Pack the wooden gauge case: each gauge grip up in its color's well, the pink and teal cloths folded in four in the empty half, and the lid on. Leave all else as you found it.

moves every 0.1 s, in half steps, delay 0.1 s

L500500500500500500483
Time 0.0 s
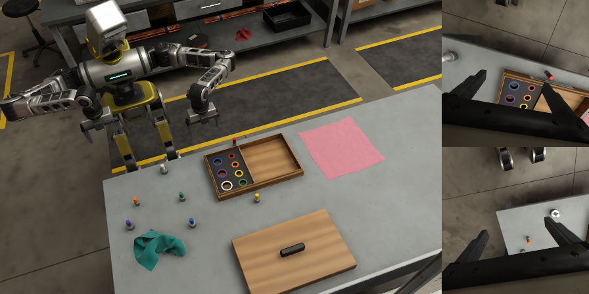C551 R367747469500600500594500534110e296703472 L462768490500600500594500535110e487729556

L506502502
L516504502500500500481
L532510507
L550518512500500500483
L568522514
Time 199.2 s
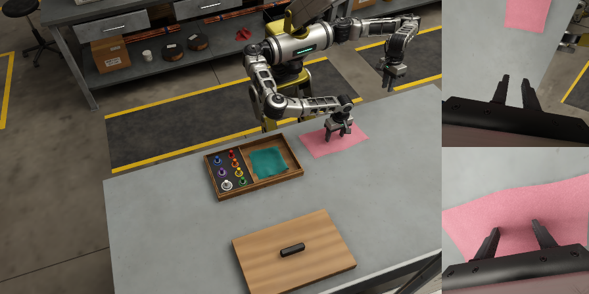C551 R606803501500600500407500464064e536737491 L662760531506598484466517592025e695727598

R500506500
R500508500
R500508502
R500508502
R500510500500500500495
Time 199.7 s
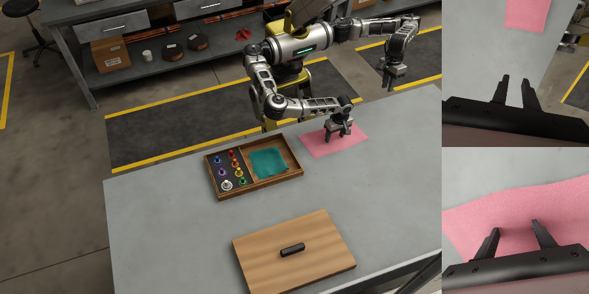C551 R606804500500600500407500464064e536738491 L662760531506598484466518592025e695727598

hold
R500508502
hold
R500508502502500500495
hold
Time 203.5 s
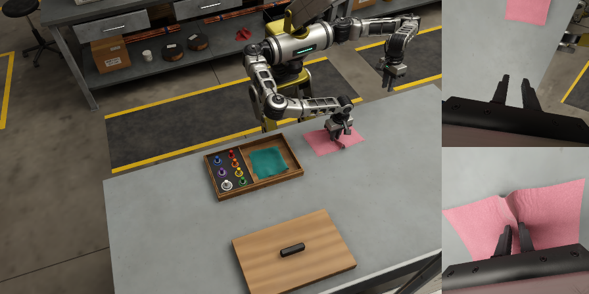C551 R607804501501600500407501464015e536738491 L662760531506598484466518592025e695727598

hold
R496510500500502502494
hold
R496508500
hold
R498510500500500502497
hold
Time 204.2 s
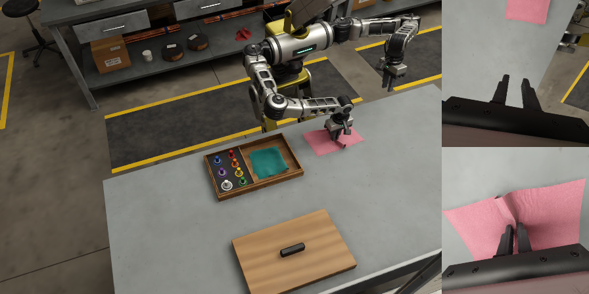C551 R607804501500600500407500465010e536738491 L662760531506598484466518592025e695727598

R498508502
hold
hold
R498508500
hold
hold
hold
hold
hold
hold
hold
hold
hold
hold
hold
hold
R498510500
hold
R498508500
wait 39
R500502500
R498504500
R498504502
R498502502
R498498500
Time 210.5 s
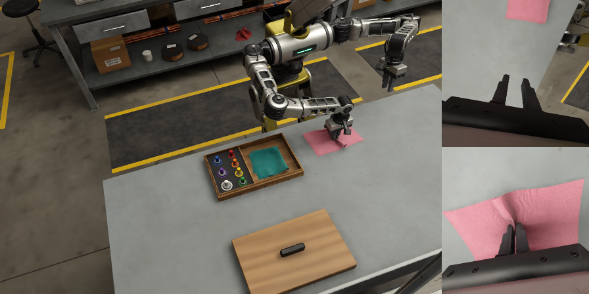C551 R607804501500600500406500465005e536738491 L662760531506598484466518592025e695727598

R498496500
R500492500
R500486500
R500476500
R498466498
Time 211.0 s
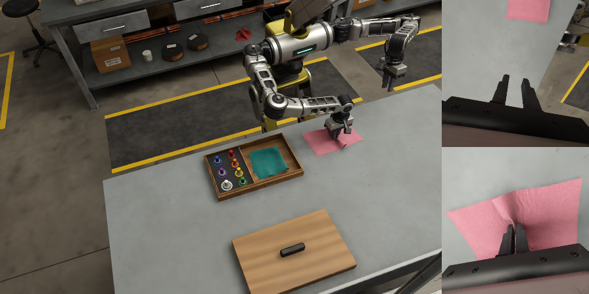C551 R606803501500600500407500464005e536737491 L662760531506598484466517592025e695727598

R498456498
R498450500
R496450500
R498450500
R498450498
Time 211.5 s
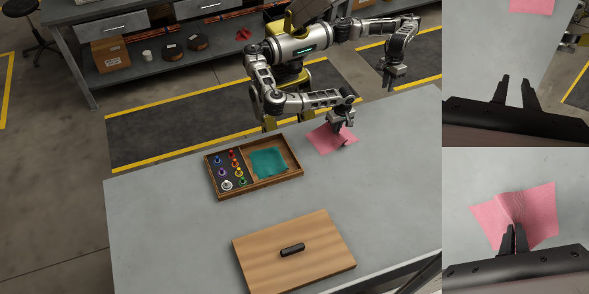C551 R606791500500600500407500464005e535731490 L662760531506598484466518592025e695727598

R498448498
R496450498502500500500
R498450498
R498456498
R498462500500502500500
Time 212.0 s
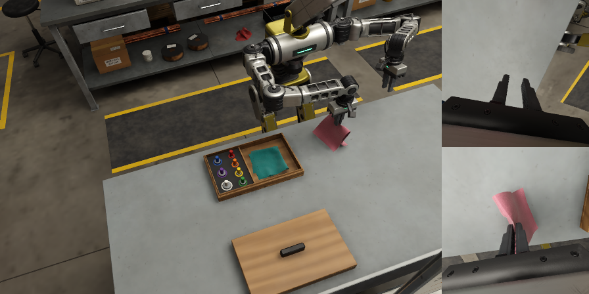C551 R605777500500600501406500465005e534724490 L662760531506598484466517592025e695727598

R498474500
R500484500
R500492500
hold
hold
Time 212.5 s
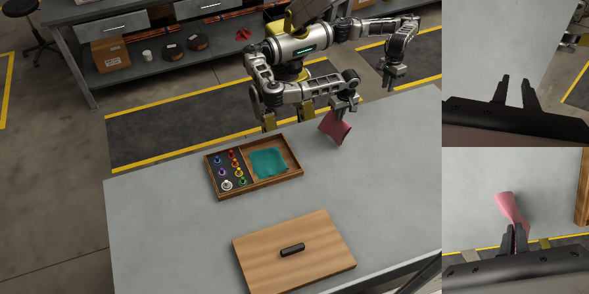C551 R605770500500600501406500465005e534721491 L662760531506598484466517592025e695727598

hold
hold
hold
hold
hold
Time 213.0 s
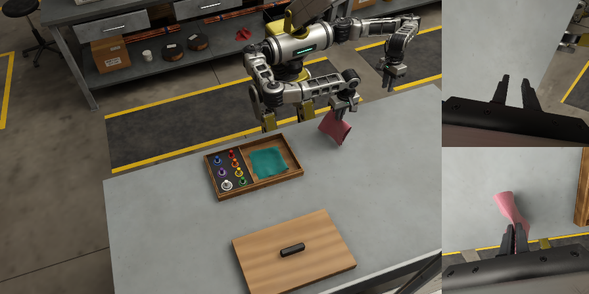C551 R605770500500600501406500465005e534721491 L662760531506598484466517592025e695727598

hold
hold
hold
hold
hold
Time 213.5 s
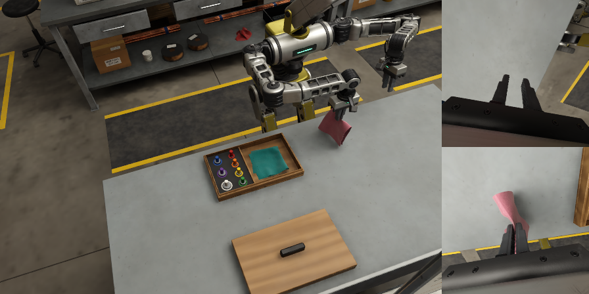C551 R605770500500600501406500465005e534721491 L662760531506598484466517592025e695727598

hold
hold
hold
hold
hold
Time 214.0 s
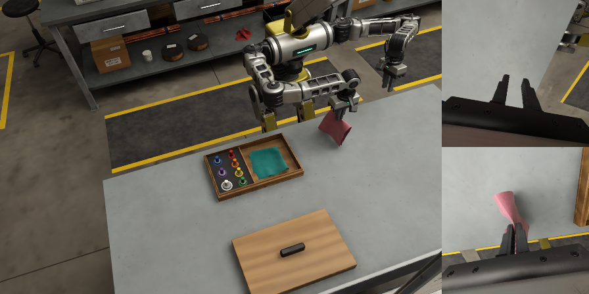C551 R605770500500600501406500465005e534721491 L662760531506598484466517592025e695727598

hold
hold
hold
hold
hold
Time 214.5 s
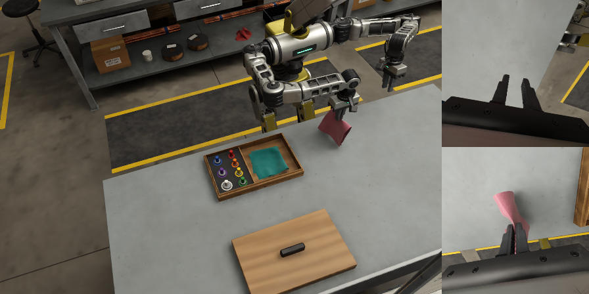C551 R605770500500600501406500465005e534721491 L662760531506598484466517592025e695727598

hold
hold
hold
hold
hold
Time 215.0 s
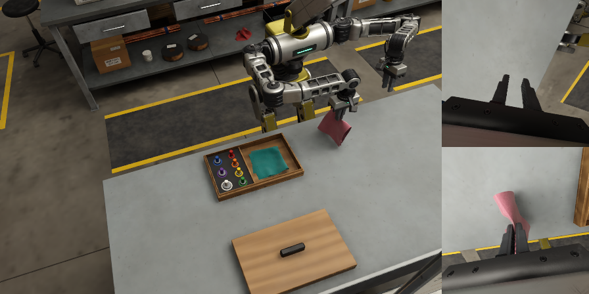C551 R605770500500600501406500465005e534721491 L662760531506598484466517592025e695727598

hold
R496500498
R488500494
R476498489500500498500
R465498483500502498500
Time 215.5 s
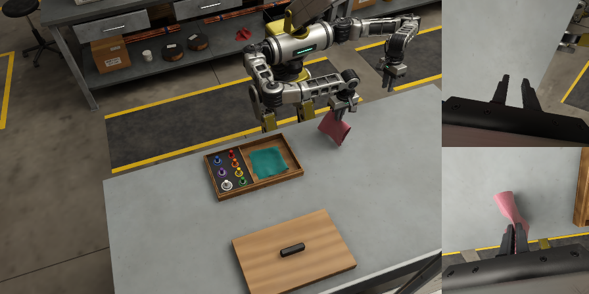C551 R604770499500600500406500465005e532721490 L662760531506598484466517592025e695727598

R457498479500502498500
R453498477502502498500
R449498476502502498500
R449498476500502498500
R451498476
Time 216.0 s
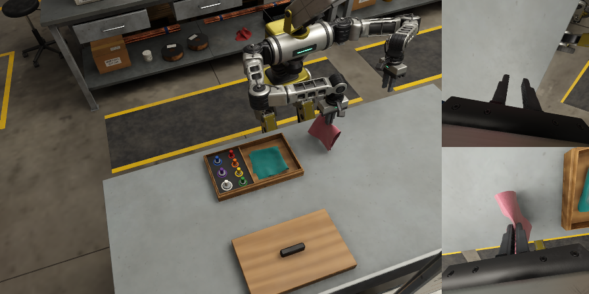C551 R592769494502600501406503467005e519722489 L662760531506598484466517592025e695727598

R451498476500502498500
R449498476
R449498476500502498500
R449500478502502498500
R449500478502502498500
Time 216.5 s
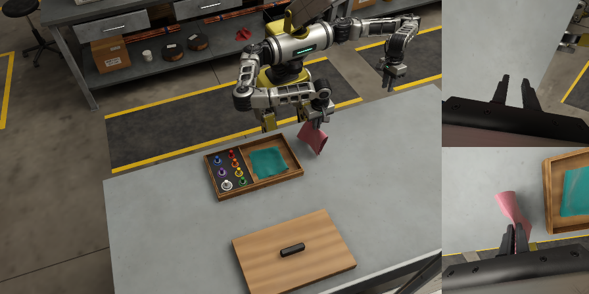C551 R578769487504600501405505469005e504723490 L662760531506598484466517592025e695727598

R449500478502502496500
R449502480500500496500
R449502482500500496500
R449502482502500494500
R449502482502500494500
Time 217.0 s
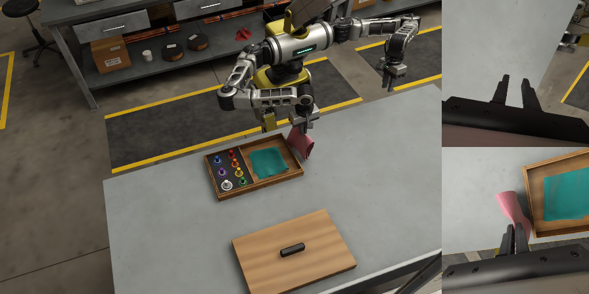C551 R563769482508600502405508470005e489725494 L662760531506598484466517592025e695727598

R448504484502500496500
R448508484502500494500
R448512484502500494500e455504529
R450514484502500494500e455502531
R453518483502500492500
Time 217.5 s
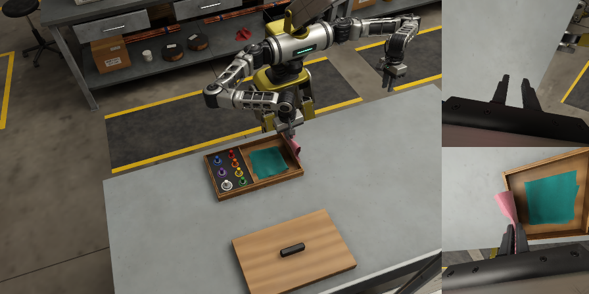C551 R549771477514599504406515470005e475728501 L662760531506598484466517592025e695727598

R455524483502500492500
R454526485502500492500
R456528487502500492500
R458532487502500492500
R460536487502500492495
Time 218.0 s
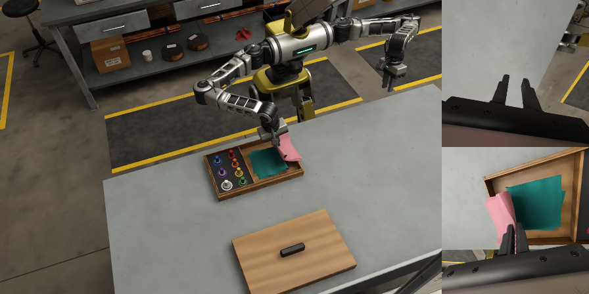C551 R536778473522597507407523470005e465730510 L662760531506598484466517592025e695727598

R462538487502500492500
R462538489502500492500
R462538489502500492500
R462538489502500494500
R464538489502500496500
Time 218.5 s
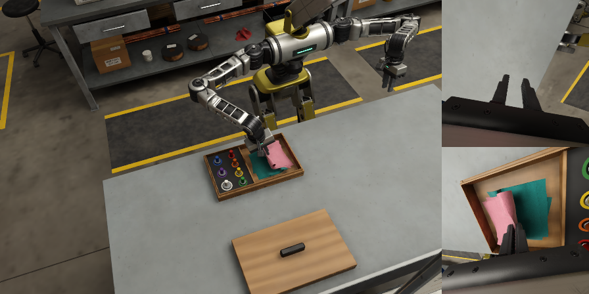C551 R526788469529595509409531471004e459733516 L662760531506598484466517592025e695727598

R466534489
R472528491500500496500
R480520493
R486512496
R494506498502500500500
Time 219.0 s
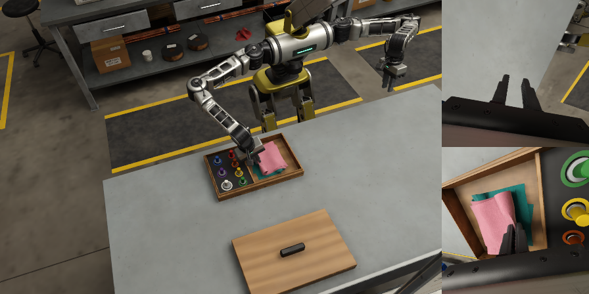C551 R517796467533594510411534471004e457734519 L662760531506598484466518592025e695727598

hold
R502500500500500500500
hold
hold
R500500500500500500510
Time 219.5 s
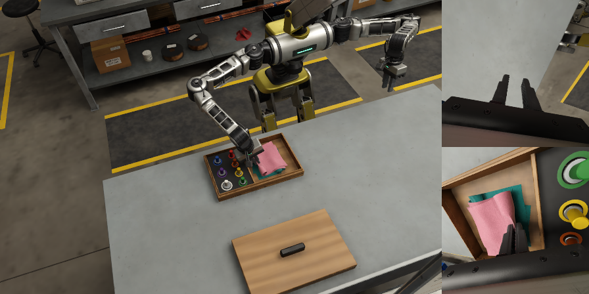C551 R517797467533594510411534471004e457734519 L662760531506598484466517592025e695727598

hold
hold
hold
R500500500500500500512
R498498500
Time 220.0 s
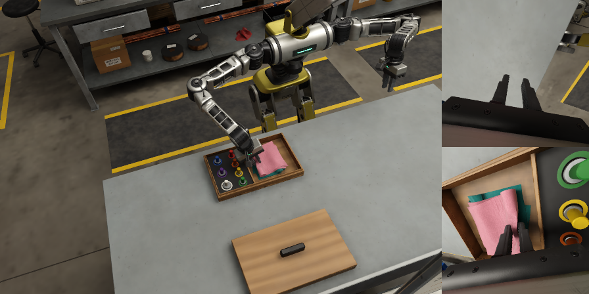C551 R517797467533594510411534471025e457734519 L662760531506598484466517592025e695727598

R498496498
R498492498
R496488500
R494482500
R492476498
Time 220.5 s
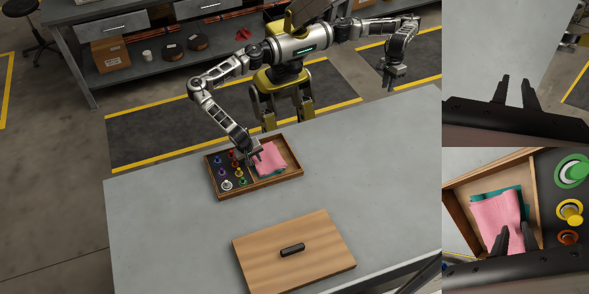C551 R516795466533594510411534471026e457734519 L662760531506598484466517592025e695727598

R492474496
R490470496
R486452498
R484434501
R498430516498500508500
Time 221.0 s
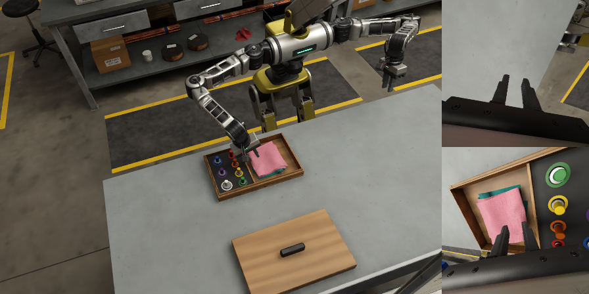C551 R513784466533594510411534471026e456733520 L662760531506598484466517592025e695727598

R515436530496500514500
R529448545493500518500
R538458553493500522500
R544462555493500522500
R546464555495500522500
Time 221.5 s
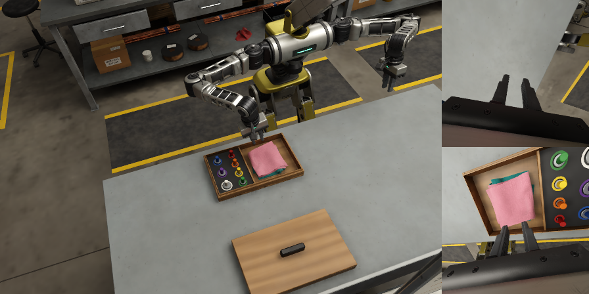C551 R519769476517598505406518470026e456730521 L662760531506598484466517592025e695727598

R544464555495500520500e527480469
R540468551495500518500
R529476539496500514500
R519484525498500508500
hold
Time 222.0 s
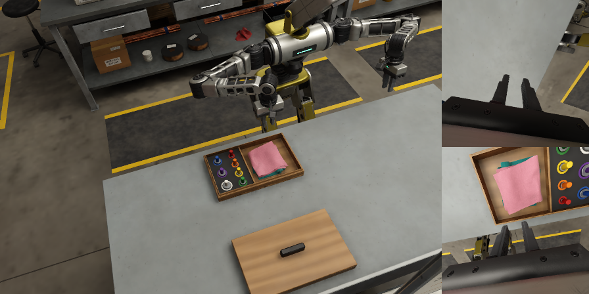C551 R529761489501600499405501469026e462726513 L662760531506598484466517592025e695727598

R502498502
R500500500502500500500
hold
hold
B500500497
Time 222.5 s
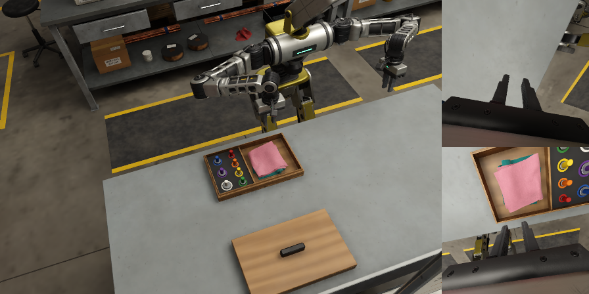C551 R530760490500600500405500469026e464725511 L662760531506598484466518592025e695727598

B500500490
B501500483
B501500477
L500500498 B502500470
R498500502 B502500463
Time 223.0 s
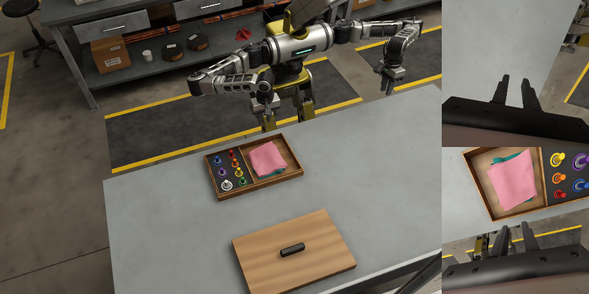C551 R524760492500600500403500475026e460725516 L658760525505598483471517594025e696727591

B502500458
L498500500 B502500452
R500500500 B502500446
B502500441
B503500437
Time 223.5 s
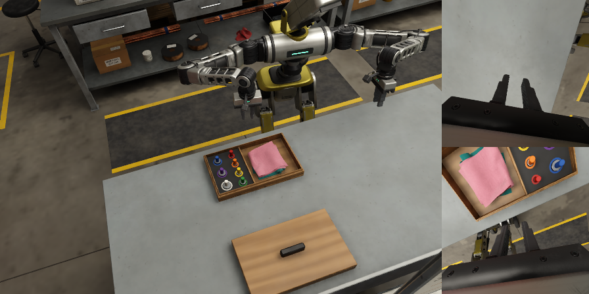C551 R506760500500600500400500493026e448725534 L644760508502598483489517598025e693727568

B503500433
L500500498 B503499429
B504499425
R498500502 B504500423
B504500421
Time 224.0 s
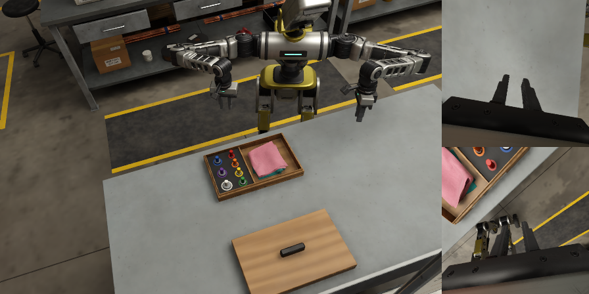C551 R483760518500600500402500520026e437725565 L618760488497598483516517597025e682727533

B503500419
B503500417
B504500417
B504500417
B504499418
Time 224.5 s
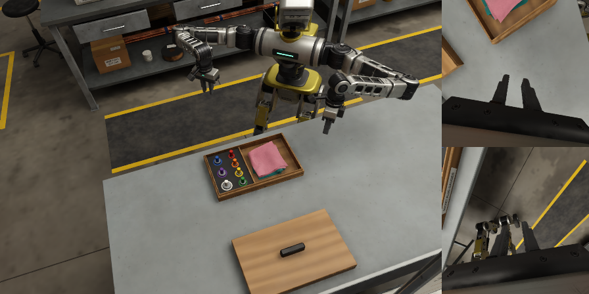C551 R464760545500600500413500550026e435725605 L582760474492598485545517587025e658727498

B504499419
B503500421
L500500500 B503500423
B503500426
B503500430
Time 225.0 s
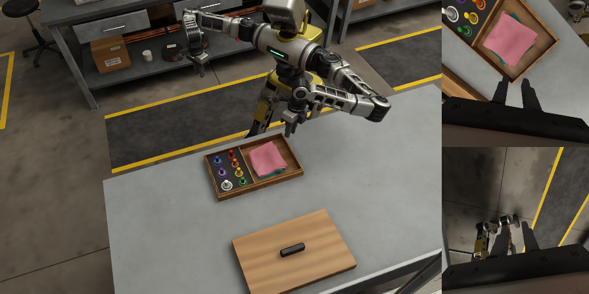C551 R454760576500600500433500574026e445725642 L546760473488598488570517570025e624727472

B503500433
B503500437
B503500442
R500500498 B503500448
L502500500 B502500453
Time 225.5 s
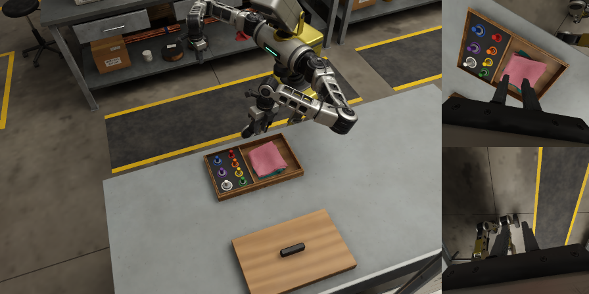C551 R453760602500600500452500588026e461725669 L517760480485598491585517551025e592727459

B502500459
B502500465
B501500471
B501500477
R500500500 B501500484
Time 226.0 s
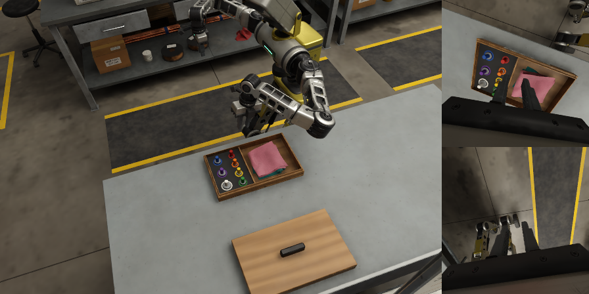C551 R455760615500600500464500593026e473725683 L503760486484598493590517539025e571727456

R498500498 L502500498 B500500491
B503500498
B514500501
B529500501
B541500500
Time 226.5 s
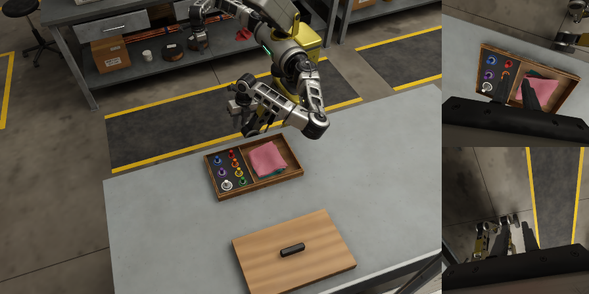C551 R453760617500600500467500594026e474725684 L497760486483598493591518536025e566727455

B544500500
B538500500
B524500500
hold
hold
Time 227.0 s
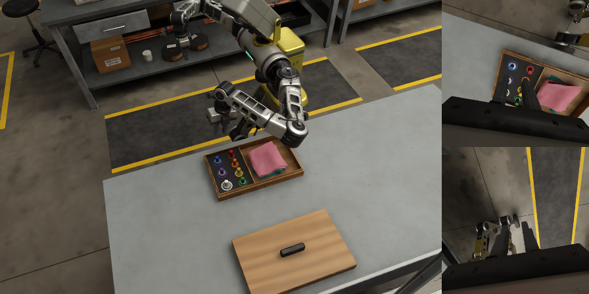C551 R435761609500600500467500594026e455725676 L479760479484599494592517536025e547727447

hold
hold
hold
hold
L506500490500500500511
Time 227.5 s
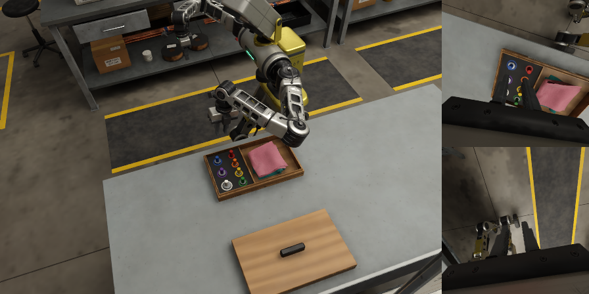C551 R436760610500600500467500594026e456725677 L480760479484598494592517536025e548727447

L513502478498500498522
L525502459496500496500
L536504439494500494511
L544504423492500492500
L551504416492500492511
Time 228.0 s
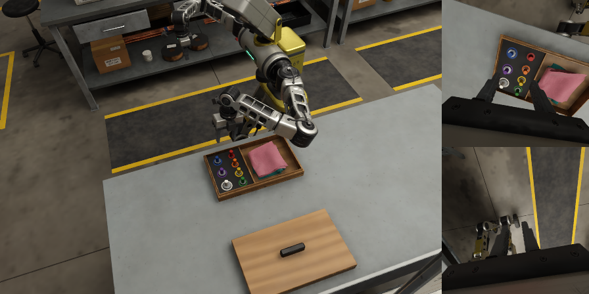C551 R436760610500600500467500594026e456725677 L486761468487599490592515536058e555728447

L553506412490502492500
L553506410490502492511
L551506412490500490500
L553508412490500490511
L553510412492500492500
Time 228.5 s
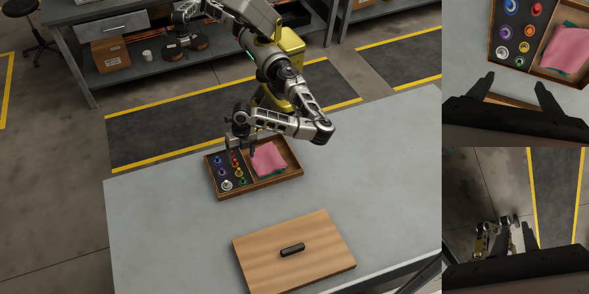C551 R436760610500600500467500594026e456725677 L500762444496598482594510534091e571729450

L551510412492500494511
L551512412492502492500
L551514412492502492508
L551516414494500492500
L551514414494500494500
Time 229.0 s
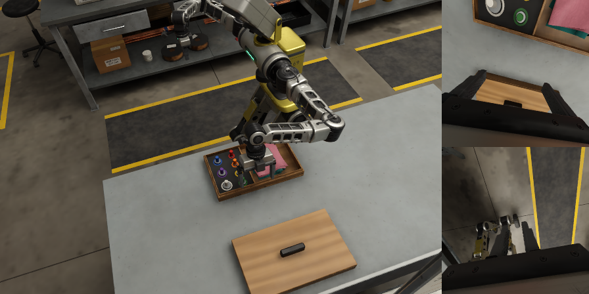C551 R436760610500600500467500594026e456725677 L515766419503597476594505532110e580729453

L551516414492502494500
L549516413492502494500
L544514421494502494500
L536512435494502494500
L525508455
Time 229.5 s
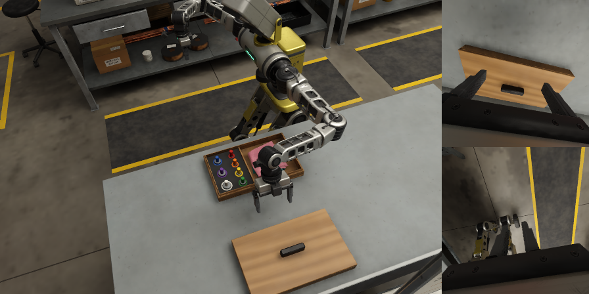C551 R436760610500600500467500594026e456725677 L528770396508595471595501531110e582729454

L515504472496500498500
L506502486
hold
hold
hold
L500502496
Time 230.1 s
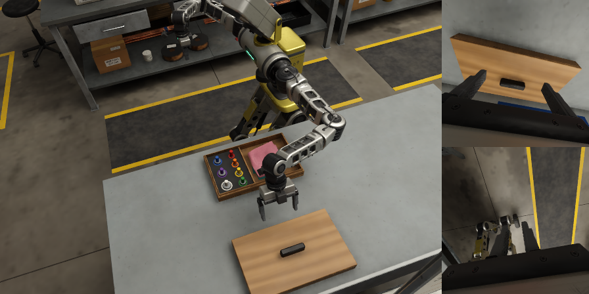C551 R436760610500600500467500594026e456725677 L531771391510594469595501531110e581729453

L504506488
L509512478
L513518468
L515522458
L517522455
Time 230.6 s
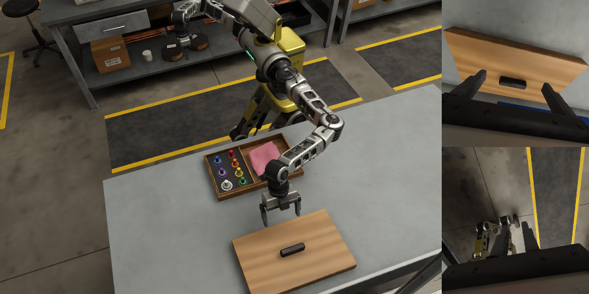C551 R436760610500600500467500594026e456725677 L534774385510595469595500531110e580729453

L517524453
L519524453
L517526453
L515528454
L515536460
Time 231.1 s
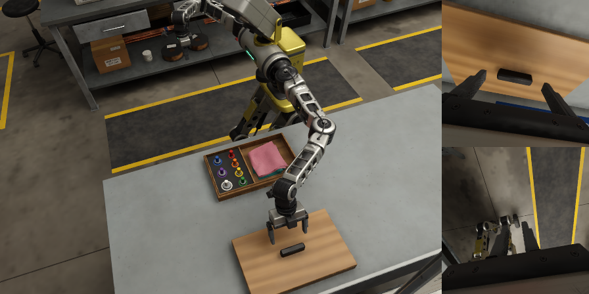C551 R436760610500600500467500594026e456725677 L538781372509595469595501531110e573731450

L513542468
L509542476
L505538482
L502528488
L502516494
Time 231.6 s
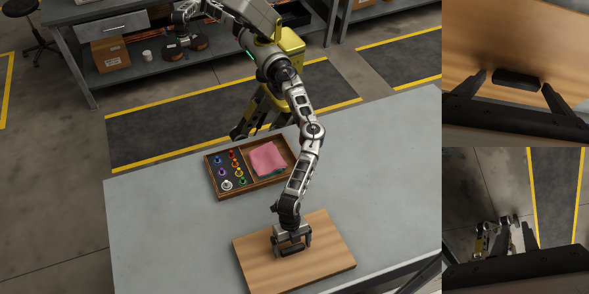C551 R436760610500600500467500594026e456725677 L541792365510595469595500531110e564735448

L502506498
hold
hold
L500500500500498500475
hold
hold
